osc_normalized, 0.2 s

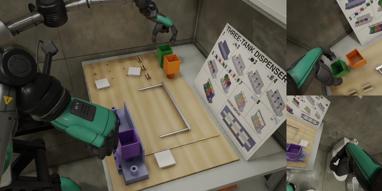R 313 -317 323, 0 1 -100, 90 -44 -1, 0, tips 15 37 123, 18 49 125, 7 44 68, -10 41 61, -22 40 55. L 749 230 161, -2 0 -100, -99 10 1, 68, tips 15 -5 124, 24 -88 126, 6 -88 126, -10 -40 66, -21 -39 60. Base. Camera 268 -615 729, 30 67 -68, 91 -41 0

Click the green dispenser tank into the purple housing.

[0.000, 0.000, 0.000, 0.000, 0.000, 0.000, 1.00, 0.000, 0.000, 0.000, 0.000, 0.000, 0.000, 0.000, 0.000, 0.000, 0.000, 0.000, 0.000, 0.000, 0.000, 0.000, 0.057, 0.051, -0.096, 0.007, 0.008, -0.003, -0.41, 0.000, 0.000, 0.000, 0.000, 0.000, 0.000, 0.000, 0.000, 0.000, 0.000, 0.000, 0.000, 0.000, 0.000, 0.000, 0.000, 0.000, 0.000]
